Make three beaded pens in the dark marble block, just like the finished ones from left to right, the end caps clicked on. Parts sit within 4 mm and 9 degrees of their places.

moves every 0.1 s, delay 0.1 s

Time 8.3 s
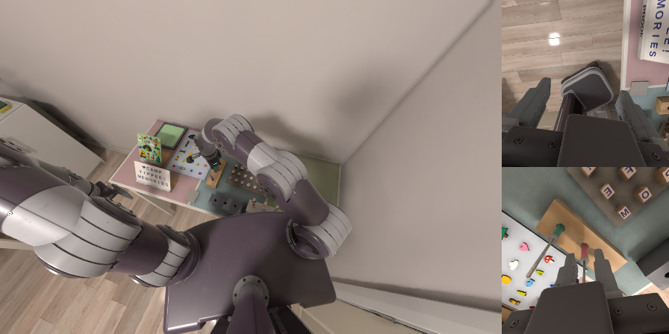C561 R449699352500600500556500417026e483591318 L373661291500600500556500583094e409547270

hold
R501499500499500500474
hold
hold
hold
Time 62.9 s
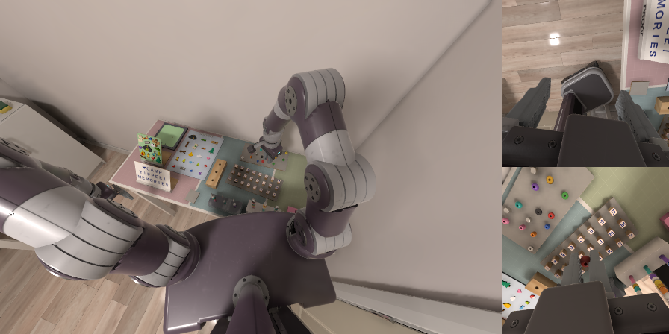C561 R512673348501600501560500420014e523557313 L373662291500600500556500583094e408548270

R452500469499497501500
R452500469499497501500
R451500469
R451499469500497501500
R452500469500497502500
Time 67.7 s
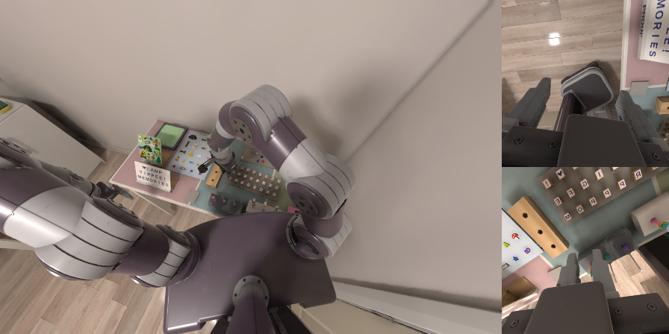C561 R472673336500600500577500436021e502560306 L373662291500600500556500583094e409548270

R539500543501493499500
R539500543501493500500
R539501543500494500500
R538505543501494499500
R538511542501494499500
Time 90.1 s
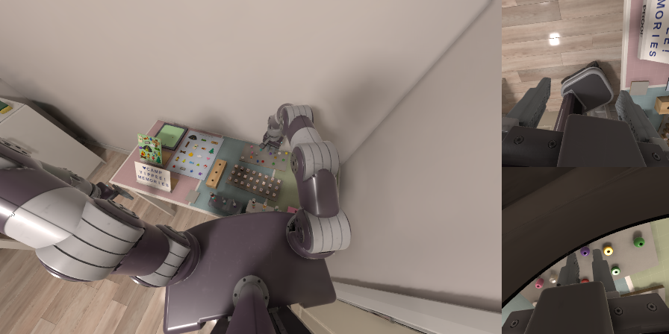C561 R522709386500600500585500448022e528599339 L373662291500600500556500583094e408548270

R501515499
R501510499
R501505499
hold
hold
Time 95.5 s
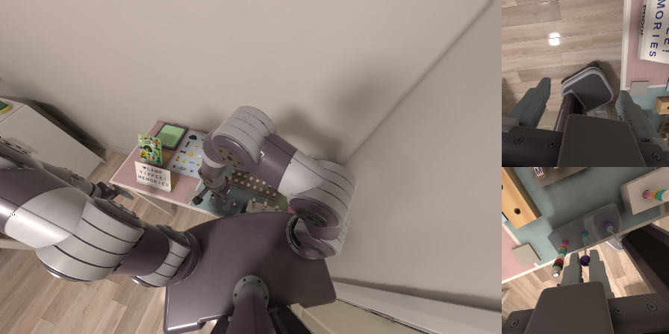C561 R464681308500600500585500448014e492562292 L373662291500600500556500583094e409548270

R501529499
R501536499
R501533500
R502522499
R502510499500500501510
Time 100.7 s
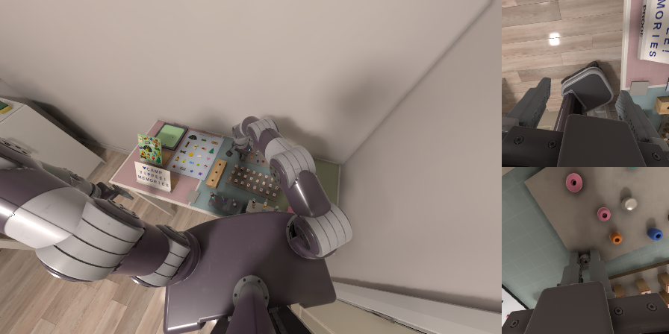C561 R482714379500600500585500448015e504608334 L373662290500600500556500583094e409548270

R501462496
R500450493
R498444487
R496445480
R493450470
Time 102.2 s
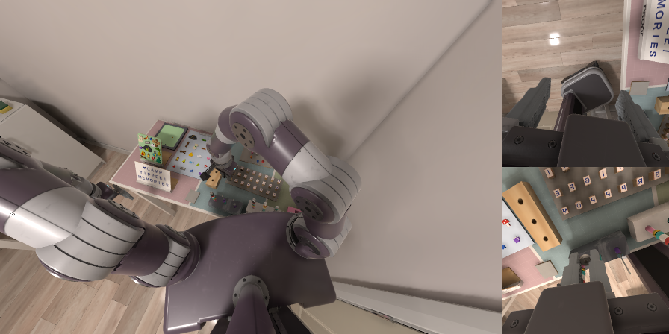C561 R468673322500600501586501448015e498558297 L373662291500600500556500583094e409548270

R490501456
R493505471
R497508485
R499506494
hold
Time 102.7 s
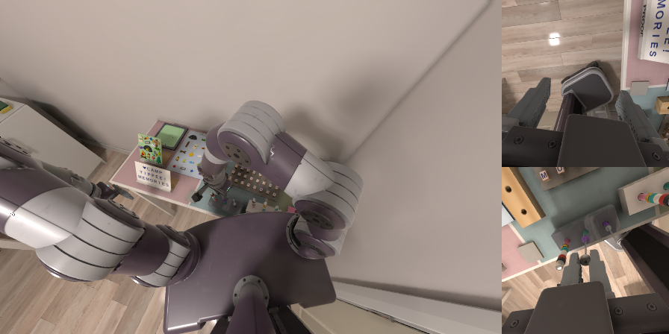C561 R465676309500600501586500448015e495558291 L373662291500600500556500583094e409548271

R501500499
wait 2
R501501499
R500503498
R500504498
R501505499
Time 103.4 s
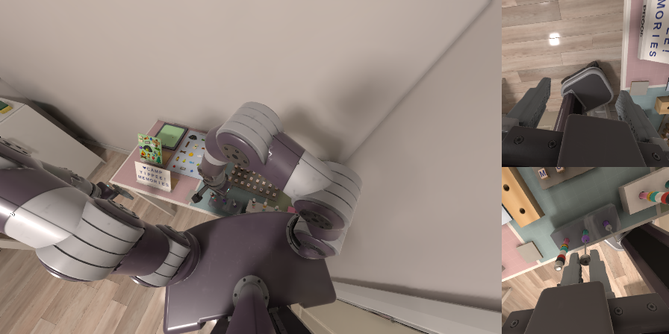C561 R464677309500600500586500448015e494559291 L373662291500600500556500583094e409548270

R501505499
R501504499
R501504500
R501504500
R501505500
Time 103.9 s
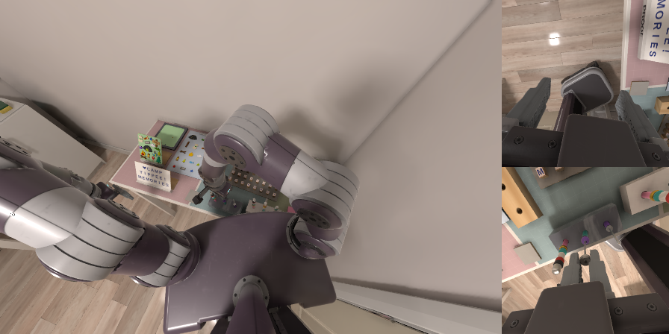C561 R464680309500600500586500448015e493561292 L373662291500600500556500583094e409548270

R501504499
R501502499
hold
hold
R501510500
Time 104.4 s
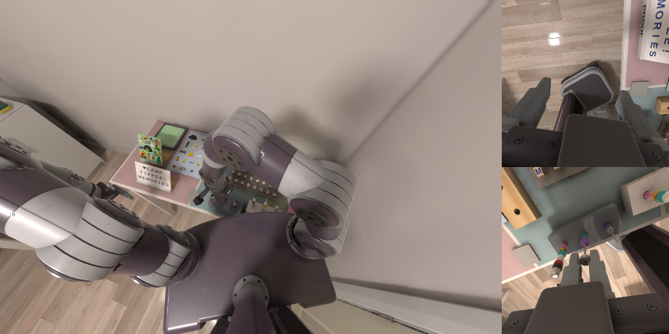C561 R464681308500600500586500448015e492562292 L373662291500600500556500583094e409548270

R501522499
R501528499
R500525499
R501516499
R501507499500500501510
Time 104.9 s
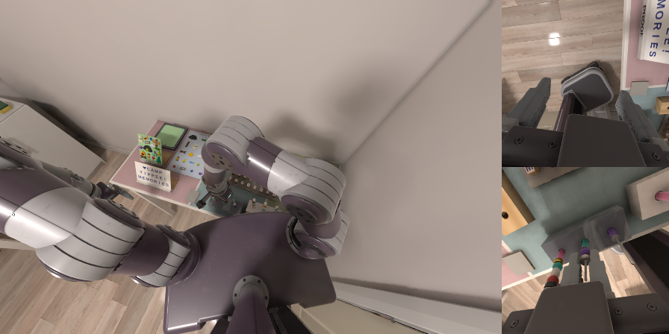C561 R464693308500600500586500448015e487571295 L373662291500600500556500583094e409548270

R501502499500500501507
R501499500
R502490500
R502479500
R505465504
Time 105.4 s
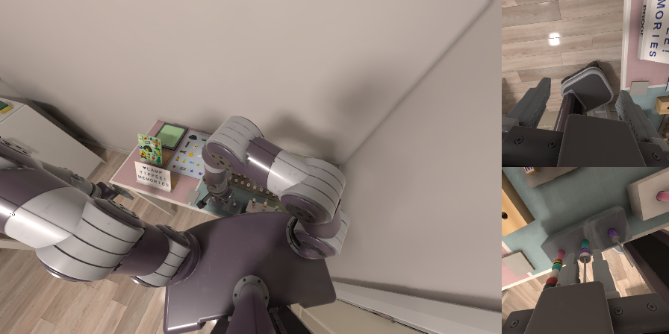C561 R464689308500600500586501448022e489568294 L373662291500600500556500583094e409548270

R511455511501500499500
R521460525503500498500
R530473536504499497500
R537487543504499496500
R540495544504499496500
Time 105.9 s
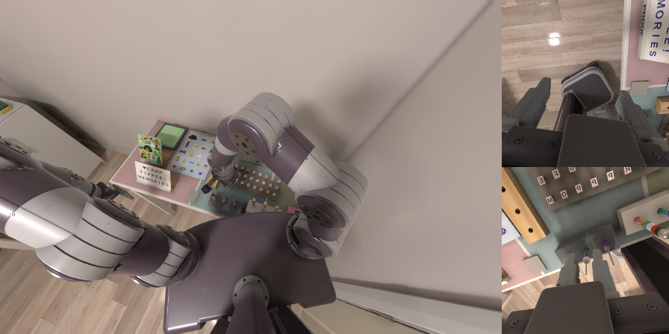C561 R473674320501600504586501449022e499557295 L373662291500600500556500583094e409548271

R543499543505499496500
R545499541506499497500
R546499540506499497500
R547499540505499496500
R547499540505499496500
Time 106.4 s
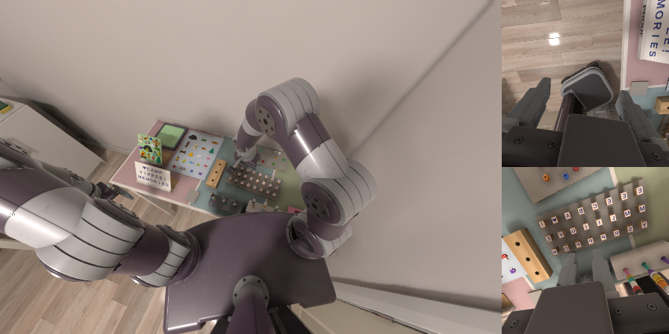C561 R497673343506599512587500451022e512557306 L373662291500600500556500583094e409548270

R546499541506499496500
R546499541506499497500
R546499540506499497500
R547499539506499496500
R547501540506499496500
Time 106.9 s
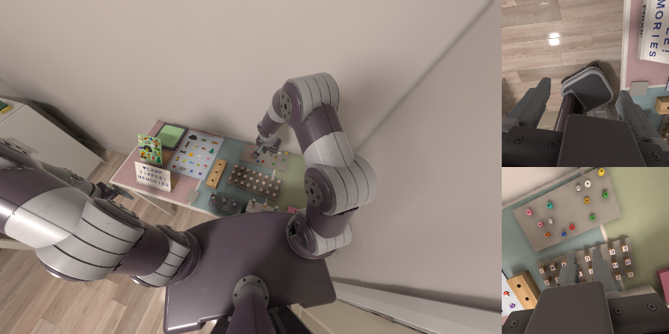C561 R517673362510597520588501453022e522559312 L373662291500600500556500583094e408548270

R546506540505499497500
R544512539505499497500
R541522535505499497500
R536532531505499497500
R529542524504499498500
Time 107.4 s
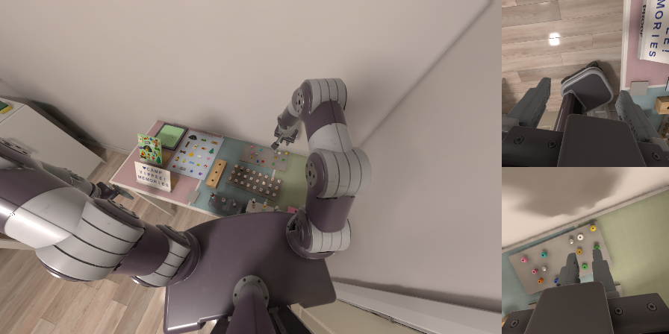C561 R540683383514595528589500455022e534572325 L373662291500600500556500583094e408548270

R522547518503499498500
R514547511503499499500
R507541506
R503530502
R501519500
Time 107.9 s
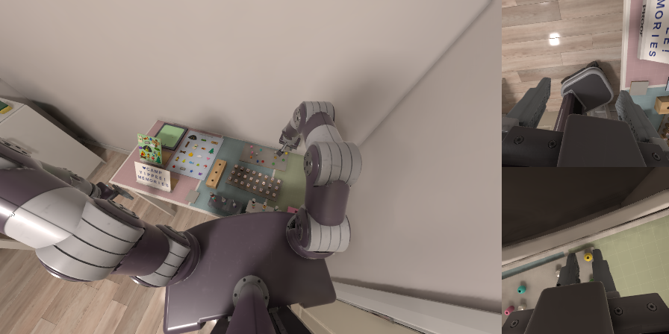C561 R547704388515594531590500456022e538592332 L373662290500600500556500583094e408548270

R501509499
hold
hold
hold
R500507500
R501514500
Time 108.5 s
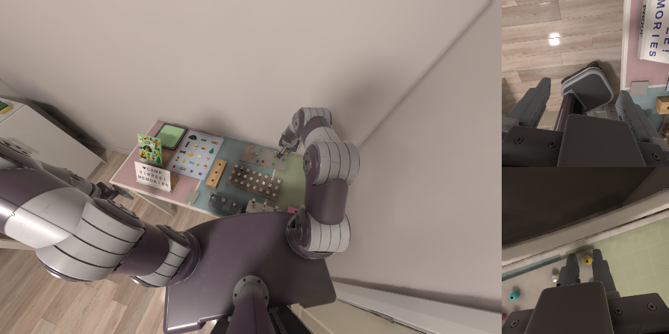C561 R547706388515594532590500456022e538595332 L373662291500600500556500583094e408548270

R501517500
R501514500
R500510499
R500505499
hold
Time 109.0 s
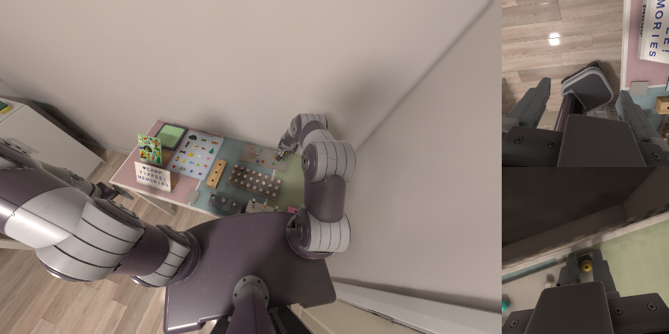C561 R547714389515594532590500456022e538602332 L373662290500600500556500583094e408548270

hold
R501499499500500500478
hold
hold
R500500499
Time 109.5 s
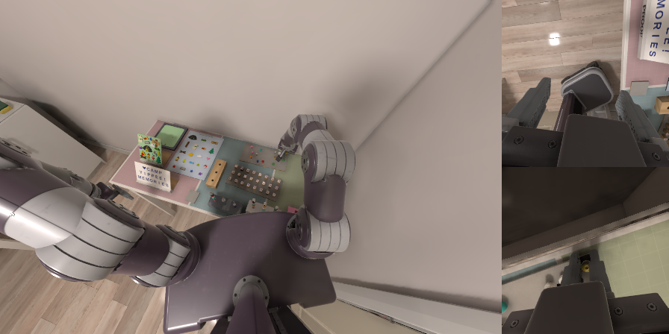C561 R547714389516594532590500456014e538602332 L373662291500600500556500583094e408548270

R500498499
R500491499
R500481499
R499465498
R497453495500501500500
R492447491
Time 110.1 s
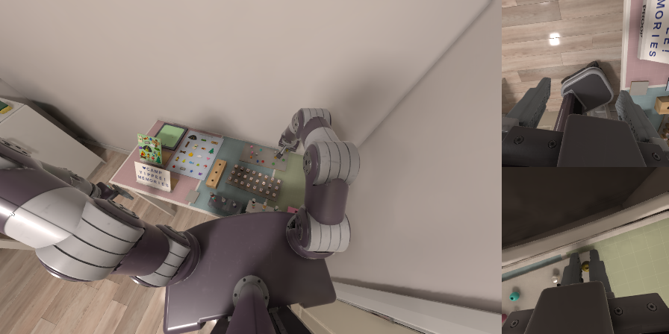C561 R546704388516593532590500456014e538595331 L373662290500600500556500583094e408548270

R487447487499502500500
R480451481499503500500e487454483 Le501500500
R475457476499503500500
R469465471499503500500
R465473467499504500500
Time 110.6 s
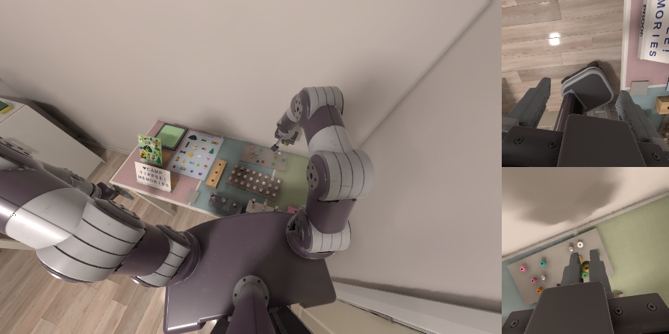C561 R535678379517593532587500452014e530569319 L373663291500600500556500583094e408549270

R461481464499505501500
R459488462499505501500
R459495461499505501500
R459499461499505501500
R458500460499505501500
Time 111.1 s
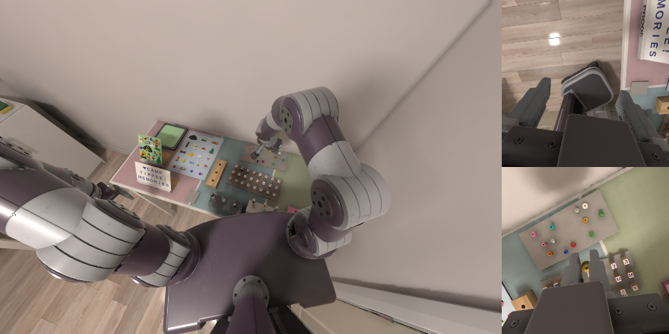C561 R515672360520593530583500444014e520563305 L373663291500600500556500583094e409549270

R458500461499505501500
R458500461500505501500
R458501461500505501500
R459501460499505501500
R459500461499505501500
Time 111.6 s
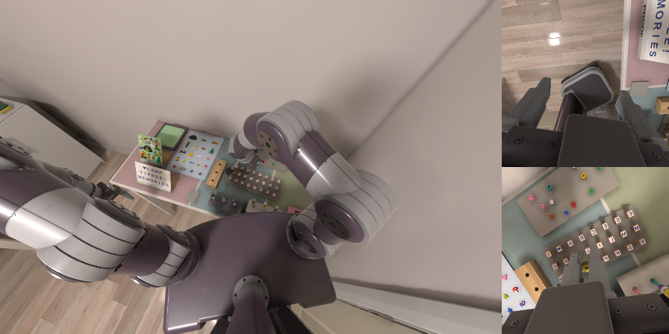C561 R495672343522593529578501438014e511562297 L373663291500600500556500583094e409549270

R459500460499505501500
R460500459499505500500
R462500458499505501500
R465501457499505501500
R470501460499505501500
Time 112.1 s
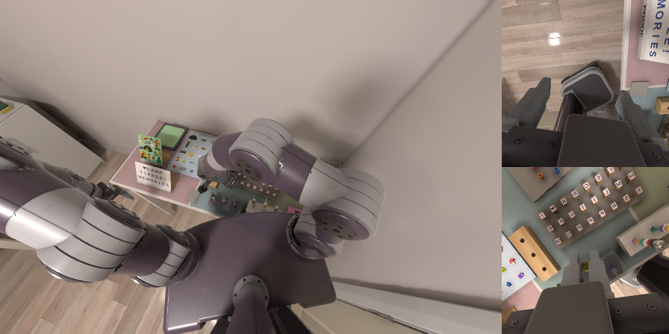C561 R473672320525593526572501430014e497564285 L373663291500600500556500583094e409549270

R476502467499504501500
R484505479
R493508489499501500500
R498506496
hold
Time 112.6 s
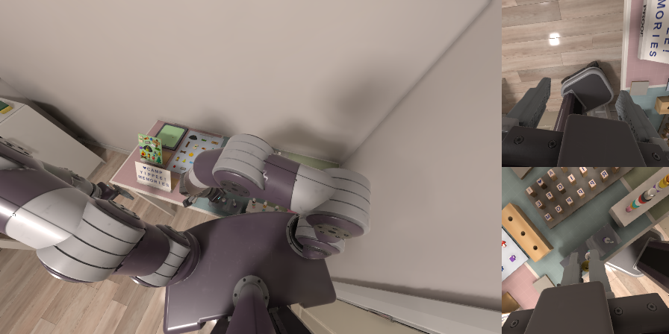C561 R466675310526593524569500428014e492567281 L373663291500600500556500583094e409549270

R501500499
hold
hold
hold
R500500500
R501502500
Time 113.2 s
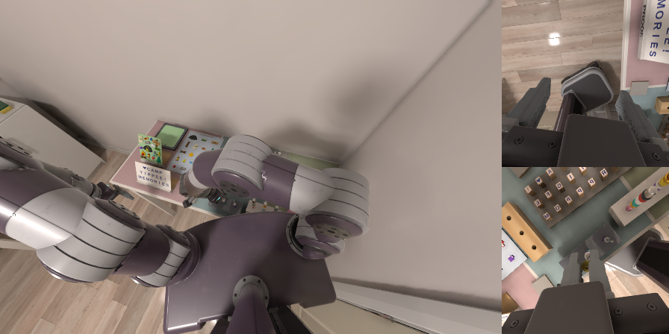C561 R466675310526593524569500428014e492567281 L373663291500600500556500583094e409549270

R501504500
R501505500
R501505499
R501505499
R501505499
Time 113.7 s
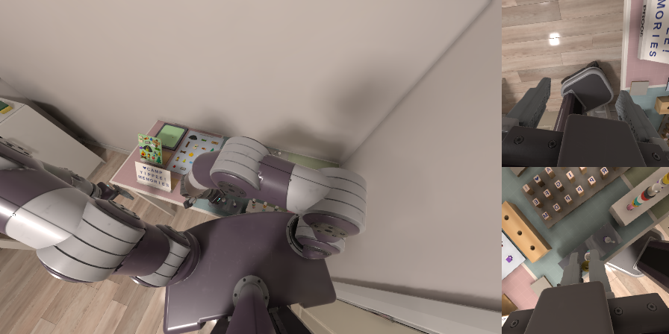C561 R466678310526593524569500428014e491569282 L373663291500600500556500583094e409549270

R501505500
R501505500
hold
hold
hold
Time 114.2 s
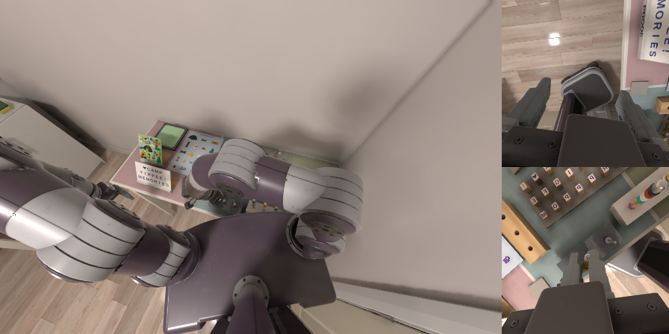C561 R466680310526593524569500428014e490571282 L373663291500600500556500583094e409549270

R501508499 Le503504498
R501518499
R502523499
R501520499500500501500
R501515499
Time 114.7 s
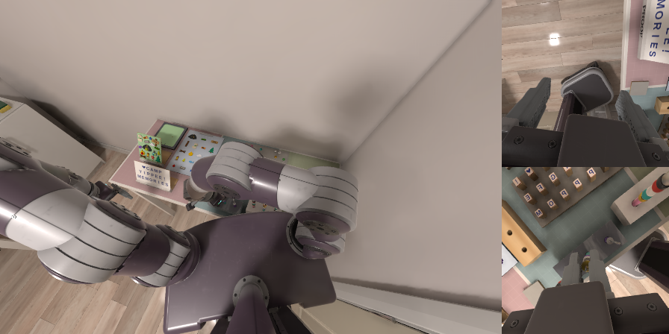C561 R466686310526593524569500428014e487575283 L373661291500600500556500583094e410548270

R501507500500500501510
R502502500500500500507
hold
R501499499
R500497499
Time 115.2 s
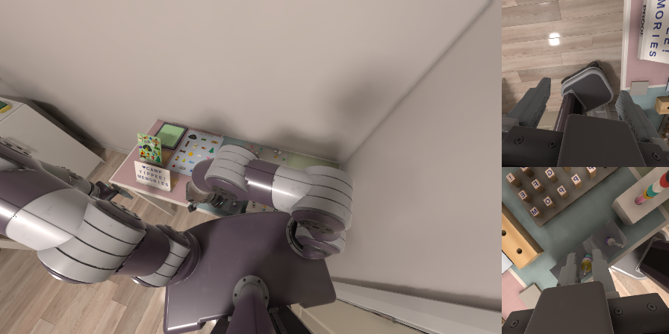C561 R466689310526593524569500428021e487577283 L373661291500600500556500583094e410548270

R501489500
R504479502500500501500
R511467510499500502500
R519460519498500502500
R529468530497500502500
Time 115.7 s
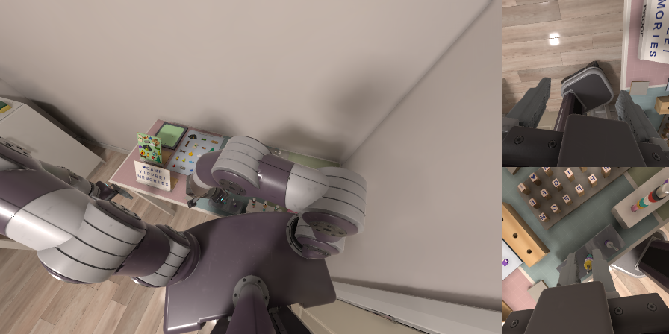C561 R470676314523594523569501428021e495567284 L373661291500600500556500583094e410548270

R536481538496500503500
R540492542496500504500
R541497543496500504500
R541500543496500504500
R542500544497500504500
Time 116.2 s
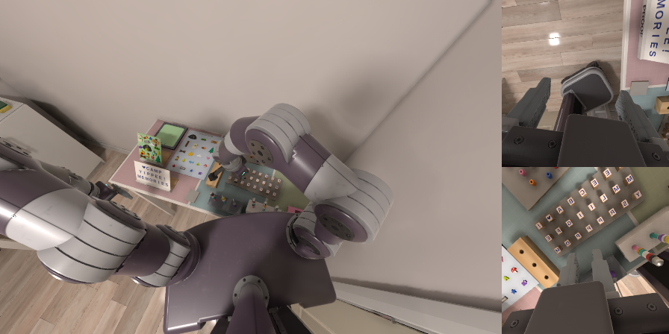C561 R488672335516598515569500428021e508561295 L373661291500600500556500583094e410548270

R542500544497500503500
R542500543496500503500
R542500543496500504500
R542502543497500504500
R542507543497500504500
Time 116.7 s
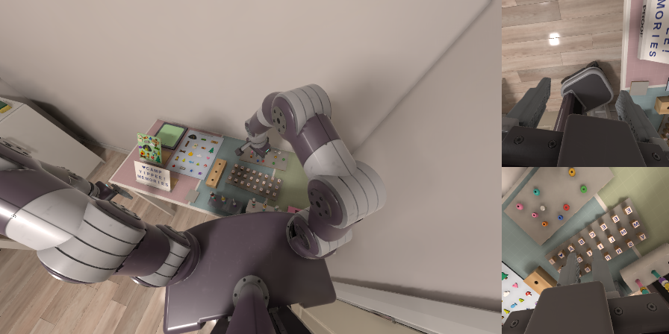C561 R506672355508599508569500428021e518562307 L373661291500600500556500583094e410548270

R541513541496500504500
R538523538497500503500
R534533534497500503500
R527544527498500502500
R521550520499500502500
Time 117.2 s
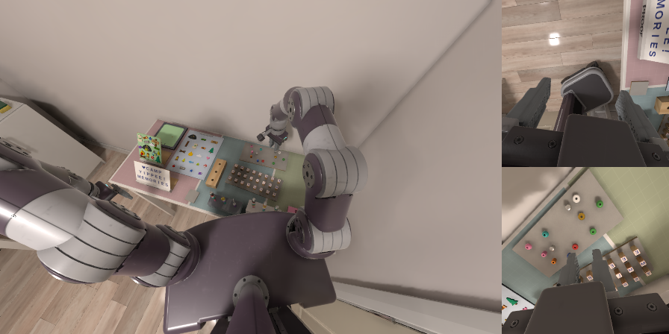C561 R525686376501600500569499428021e530578327 L373661291500600500556500583094e409548269

R513550512
R508544506
R504532502501500500500
R502520500
R500510499
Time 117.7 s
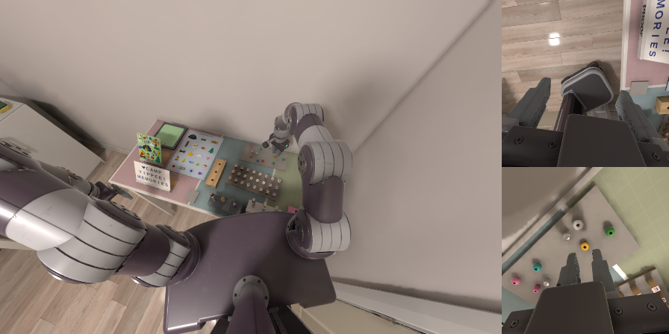C561 R529705379500600499569500428021e533595334 L373661290500600500556500583094e410548269

hold
hold
hold
R501507500
R501514501
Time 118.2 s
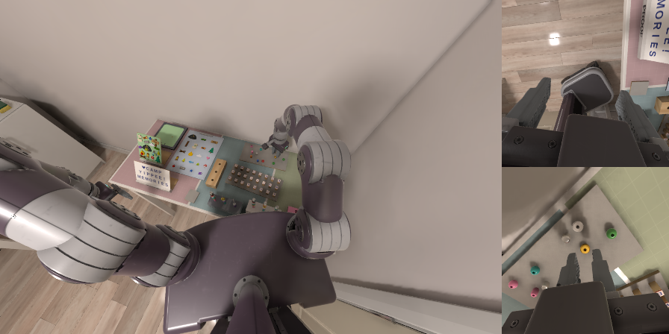C561 R529707379500600500569500428021e532596335 L373661291500600500556500583094e410548269

R501517500
R501515500
R501510499
R501505499
hold
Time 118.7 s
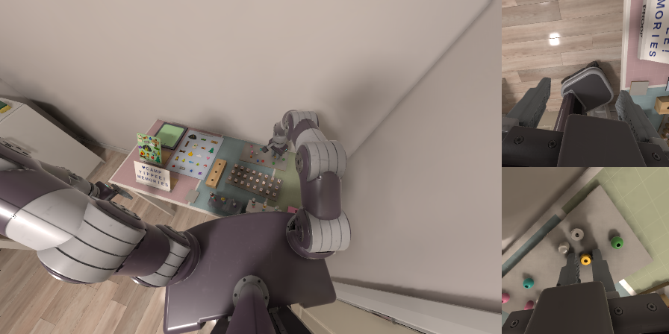C561 R529714379500600500569500428021e532602336 L373661290500600500556500583094e410548269

hold
R500499500500500500479
hold
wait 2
R501498499
R501490499
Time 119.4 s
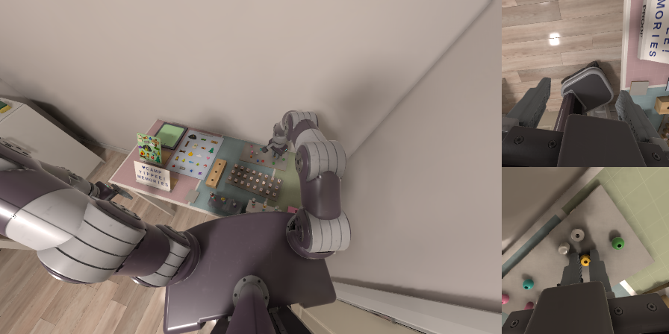C561 R529714380500600500569500428015e532602336 L373661291500600500556500583094e410548269

R500479498
R498463497
R496450494
R492444490
R487445484
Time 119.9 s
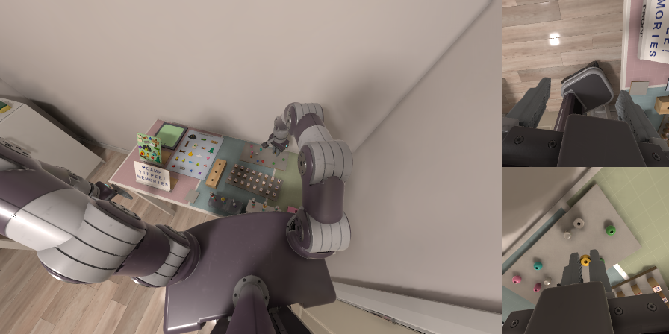C561 R528697378500600501569501428015e532585331 L373661290500600500556500583094e409548269

R481451477
R475457471
R469466465
R465474461
R463483458
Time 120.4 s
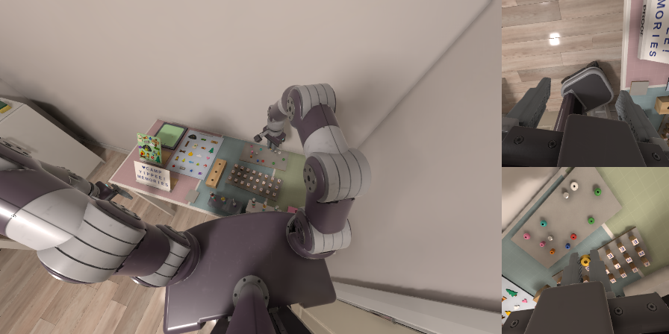C561 R517677367500600501569500428015e526569320 L373661291500600500556500583094e409548269

R461490457499500501500
R460495456
R460498455
R460500455e482495475 Le500499500
R460500455
